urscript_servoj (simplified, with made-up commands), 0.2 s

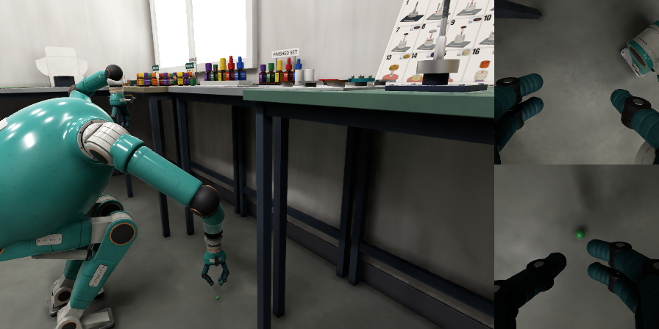R joints 84 58 -85 85 57 -48 81, 486 -251 91, 0 0 -100, 95 -32 -1, 18, tips 0 -18 145, 12 17 147, -12 17 146. L joints 110 120 -11 142 -37 104 -61, 317 279 692, 0 1 -100, -64 -77 -1, 60, tips 0 40 146, 12 -37 147, -12 -38 147. Torso joints 30. Base. Camera -2 -1170 883, 56 78 -28, 81 -58 -2
right: servoj([1.4665, 1.0168, -1.4897, 1.4777, 0.9875, -0.8371, 1.4133])
right: rq_move(219)
right: set_thumb([0.000, -0.018, 0.145])
right: set_index([0.012, 0.017, 0.147])
right: set_middle([-0.012, 0.017, 0.146])
left: servoj([1.9179, 2.0931, -0.1909, 2.4805, -0.6384, 1.8138, -1.0641])
left: rq_move(133)
left: set_thumb([0.000, 0.040, 0.146])
left: set_index([0.012, -0.037, 0.147])
left: set_middle([-0.012, -0.038, 0.147])
set_torso([0.030])
set_base([0.000, 0.000, 0.0000])

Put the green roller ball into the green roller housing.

right: servoj([1.4614, 1.0085, -1.4886, 1.4613, 0.9841, -0.8298, 1.4088])
right: rq_move(218)
right: set_index([0.012, 0.018, 0.147])
left: set_thumb([0.000, 0.039, 0.146])
left: set_index([0.012, -0.038, 0.147])
set_base([0.000, 0.000, -0.0001])
